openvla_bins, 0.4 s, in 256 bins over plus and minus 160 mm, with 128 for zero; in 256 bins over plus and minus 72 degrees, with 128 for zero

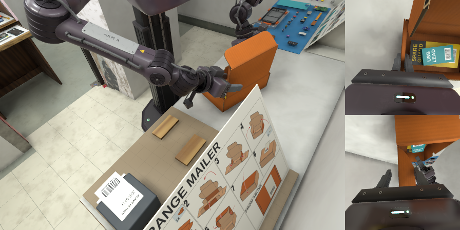R 195 -111 705, 79 -9 61, -52 -61 59, 62. L 324 -205 869, 34 84 43, -84 47 -26, 9. Base. Camera 627, -11 -63 -77

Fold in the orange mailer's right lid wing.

131 128 128 128 128 128 0 128 128 128 128 128 128 1 128 128 128
